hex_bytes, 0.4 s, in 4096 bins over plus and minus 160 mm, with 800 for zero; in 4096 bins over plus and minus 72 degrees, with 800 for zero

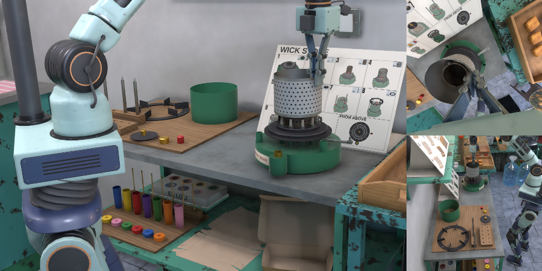R 276 308 1353, 0 100 1, 65 1 -76, 1. Base. Camera 1408, -2 31 95, 100 5 0

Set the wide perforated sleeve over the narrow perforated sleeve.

7FE802930800800800FFF800800800
